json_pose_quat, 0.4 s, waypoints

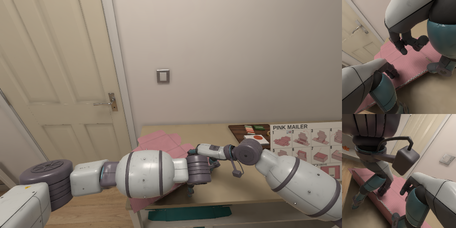R 634 -201 891, 17 26 -95, 65 69 31, 39, tips 22 17 145, 22 99 146, 8 54 93. L 582 -117 827, -9 -4 -100, -90 -42 9, 96, tips 22 -4 153, 30 -117 154, 5 -124 153. Base. Camera 207 -12 1455, 85 -11 -52, -13 -99 0
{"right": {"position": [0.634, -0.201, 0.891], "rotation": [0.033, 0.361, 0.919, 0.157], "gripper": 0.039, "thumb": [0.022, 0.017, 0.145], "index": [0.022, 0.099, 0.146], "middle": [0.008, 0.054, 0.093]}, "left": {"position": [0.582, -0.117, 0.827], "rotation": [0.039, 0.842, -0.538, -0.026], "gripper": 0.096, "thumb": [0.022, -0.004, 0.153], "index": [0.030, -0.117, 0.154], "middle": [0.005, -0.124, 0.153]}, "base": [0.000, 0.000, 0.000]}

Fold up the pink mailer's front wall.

{"right": {"position": [0.631, -0.214, 0.905], "rotation": [0.031, 0.353, 0.922, 0.156], "gripper": 0.037, "thumb": [0.021, 0.019, 0.144]}, "left": {"position": [0.583, -0.115, 0.813], "rotation": [0.073, 0.838, -0.539, -0.047], "gripper": 0.067, "thumb": [0.022, -0.016, 0.154], "index": [0.030, -0.101, 0.155], "middle": [0.005, -0.106, 0.155]}}
